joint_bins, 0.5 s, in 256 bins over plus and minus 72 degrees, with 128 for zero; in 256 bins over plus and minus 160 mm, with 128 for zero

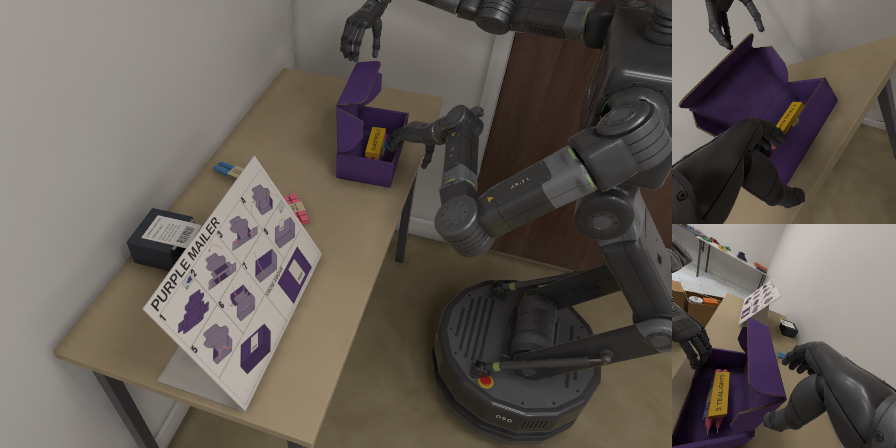R joints 78 20 -37 30 93 -87 -63, 634 -181 1038, -7 31 -95, 36 89 26, 76, tips 15 1 125, 21 92 125, 4 93 125, -13 93 121, -27 94 108. L joints 49 23 -76 110 11 -72 59, 441 -28 864, 18 -6 -98, -90 40 -19, 76, tips 15 -1 125, 21 -92 125, 4 -92 126, -12 -92 122, -27 -94 107. Torso joints 329. Base. Camera 226 1121 1769, 24 -66 -71, -93 -36 1

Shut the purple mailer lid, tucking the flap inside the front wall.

127 128 128 128 128 128 127 203 128 128 128 128 128 128 128 128 128 128 128 128 128 128 128 128 128 128 128 128 128 128 208 128 132 128 127 124 129 128 123 128 129 124 128 128 125 126 128 128 128 128
